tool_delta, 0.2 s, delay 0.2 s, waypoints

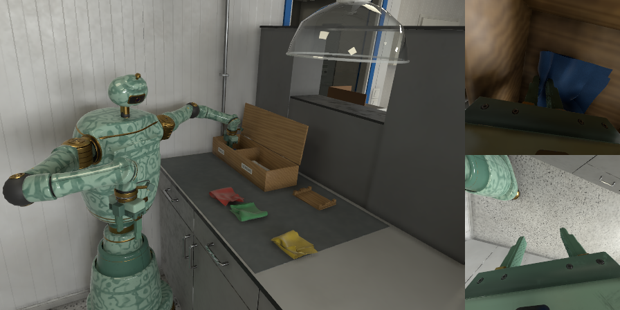R -302 604 896, 0 100 0, 87 1 -50, 68. L 11 707 2034, -9 98 19, 48 21 -85, 15. Base. Camera 1644, 2 34 94, 100 -5 0

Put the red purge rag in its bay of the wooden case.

R500500500500500500500 L500500496499500500515 B500500500
